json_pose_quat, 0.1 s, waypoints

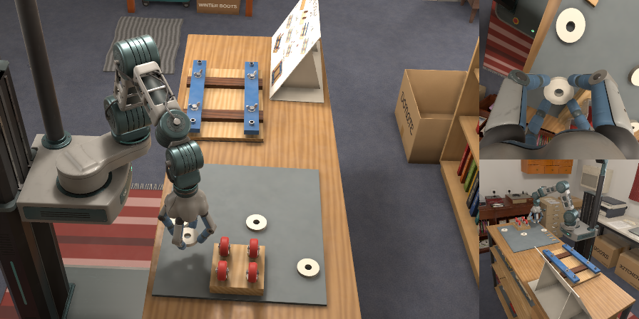R 376 -210 87, -1 -1 -100, 96 -27 0, 52, tips 0 -35 157, 35 0 157, 0 36 157, -36 0 157. Base. Camera 514 -1280 1308, -1 75 -67, 100 3 2
{"arm": {"position": [0.376, -0.210, 0.087], "rotation": [0.000, 0.798, 0.602, -0.004], "gripper": 0.052, "thumb": [0.000, -0.035, 0.157], "index": [0.035, 0.000, 0.157], "middle": [0.000, 0.036, 0.157], "ring": [-0.036, 0.000, 0.157]}, "base": [0.000, 0.000, 0.000]}

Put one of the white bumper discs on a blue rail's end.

{"arm": {"position": [0.400, -0.150, 0.107], "rotation": [0.000, 0.801, 0.599, -0.001], "gripper": 0.037, "thumb": [0.000, -0.031, 0.156], "index": [0.030, 0.000, 0.155], "middle": [0.000, 0.029, 0.155], "ring": [-0.030, 0.000, 0.155]}}
